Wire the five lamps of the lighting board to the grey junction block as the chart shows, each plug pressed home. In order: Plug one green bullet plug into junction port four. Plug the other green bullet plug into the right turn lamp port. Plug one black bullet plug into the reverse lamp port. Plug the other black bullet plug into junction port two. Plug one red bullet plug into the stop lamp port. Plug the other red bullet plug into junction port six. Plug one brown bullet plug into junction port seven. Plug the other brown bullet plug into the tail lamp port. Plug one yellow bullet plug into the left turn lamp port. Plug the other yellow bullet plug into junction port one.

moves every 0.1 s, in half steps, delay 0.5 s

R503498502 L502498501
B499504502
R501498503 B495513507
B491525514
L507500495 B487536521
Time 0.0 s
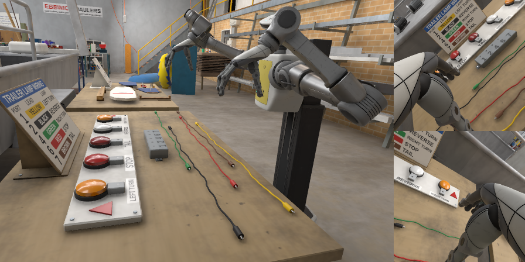C517 R478519592500600500400500494104t509490633i525612635m507613635r489613631e505478681 L535528455500600500600500506104t509510633i525388635m507387635r489387631e628532449

B483545527
B480552531
B478557533
B478558534
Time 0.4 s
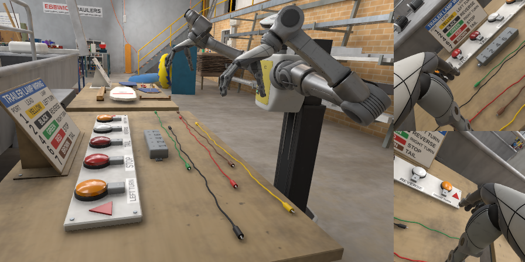C517 R480520585500600500400500492104t509490633i525612635m507613635r489613631e506478673 L540527449500600500600500508104t509510633i525388635m507387635r489387631e634532444

B478556533
B480551531
B483544527
L499496507 B487535521
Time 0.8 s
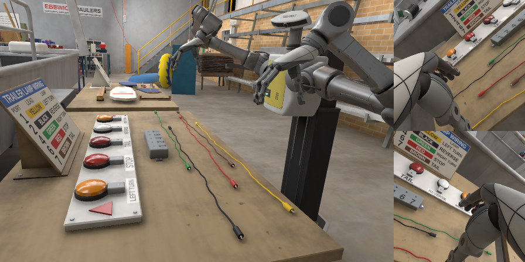C517 R493519550500600500401500483104t509490633i525612635m507613635r489613631e510478641 L565528420500600500599500517104t509510633i525388635m507387635r489387631e658532424

B492524514
B496511506
hold
hold
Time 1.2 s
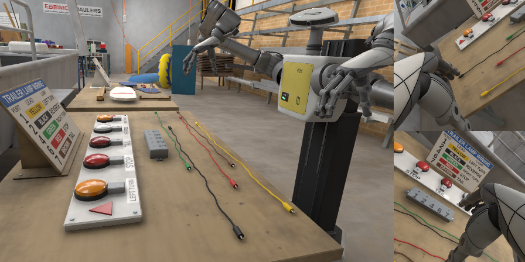C517 R509519517500600501404500474104t509490633i525612635m507613635r489613631e517478610 L592528394500600501596500526104t509510633i525388635m507387635r489387631e685532407

hold
hold
R506498497
hold
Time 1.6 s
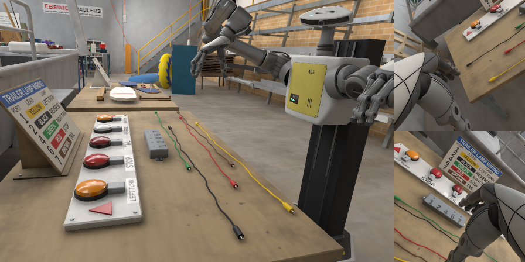C517 R513519508500600500404500471104t509490633i525612635m507613635r489613631e520478601 L600528388500600500596500529104t509510633i525388635m507387635r489387631e692531403

hold
hold
hold
E499500
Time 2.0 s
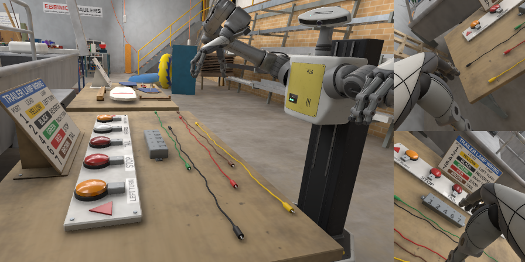C517 R514519508500600500404500471104t509490633i525612635m507613635r489613631e520478601 L600528388500600500596500529104t509510633i525388635m507387635r489387631e692532403

E486497
E459491
E430484
E412479
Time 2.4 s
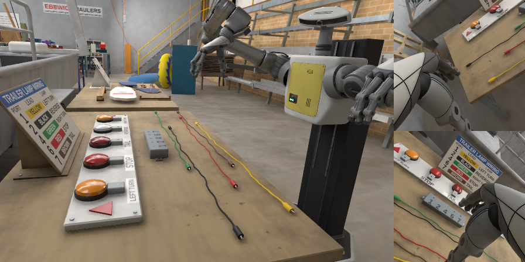C517 R513519509500600500404500471104t509490633i525612635m507613635r489613631e520478601 L600528388500600500596500529104t509510633i525388635m507387635r489387631e692532403

E416480
E440486
hold
hold
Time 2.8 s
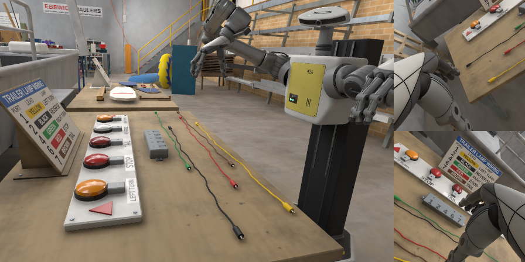C517 R513519508500600500404500471104t509490633i525612635m507613635r489613631e520478601 L600528388500600500596500529104t509510633i525388635m507387635r489387631e692532403

hold
hold
hold
hold
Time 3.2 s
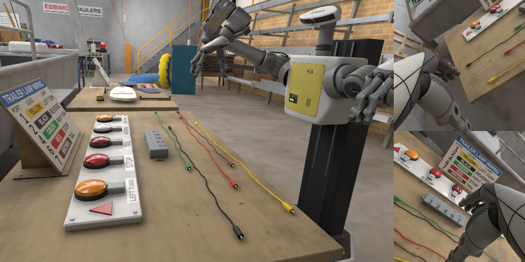C517 R513519508500600500404500471104t509490633i525612635m507613635r489613631e520478601 L600528388500600500596500529104t509510633i525388635m507387635r489387631e692532403

hold
Ri499500500m500496500
Ri497500500m499475496r499483501
Ri494500500m499446477r499454491
Ri493500499m500445459r500435460
Rm501468455r501454443
Rm501489473r502482455
Rm501497490
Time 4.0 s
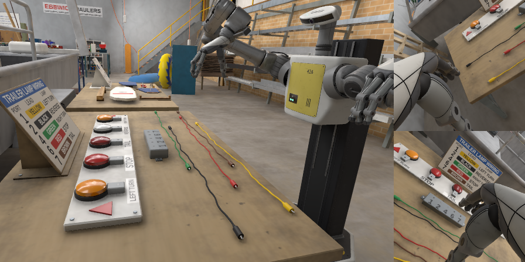C517 R513519508500600500404500471104t509490633i524612635m506609635r489612631e520478601 L600528388500600500596500529104t509510633i525388635m507387635r489387631e692532403

Rm500499494r500500494
Rr500500498
Rm500500497
hold
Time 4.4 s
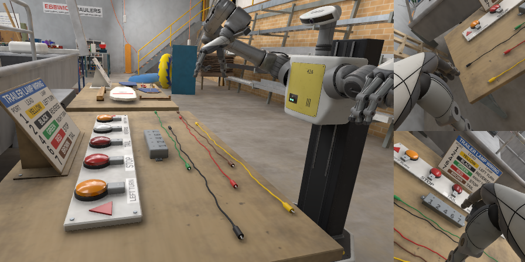C517 R513519508500600500404500472074t509490633i517612634m506549589r488543582e520478601 L600528388500600500596500529104t509510633i525388635m507387635r489387631e692532403

hold
Li499500500m500503500
Li497500500m499521497r499514501
Li494500500m499551481r499542493
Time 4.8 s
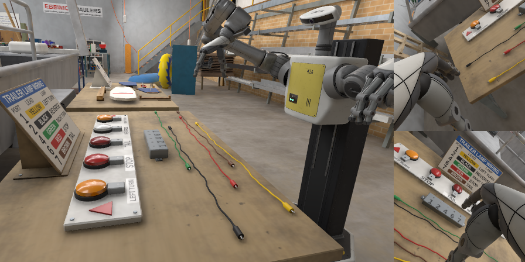C517 R513519508500600500404500471074t509490633i517612634m507547580r489543571e520478601 L600528388500600500596500529104t509510633i525388635m507387635r489387631e692532403

Li493500500m500557455r500564464
Lm501537452r501549446
Lm501513468r502522456
Lr501504480
Lr501501493
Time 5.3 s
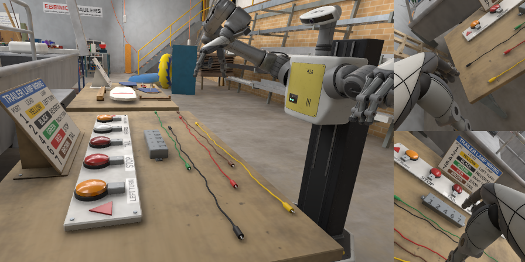C517 R513519508500600500404500471074t509490633i517612634m507547580r489543571e520478601 L600528388500600500596500529092t509510633i521388635m506416630r488407631e692532403

Lm500500499r500500495
hold
hold
hold
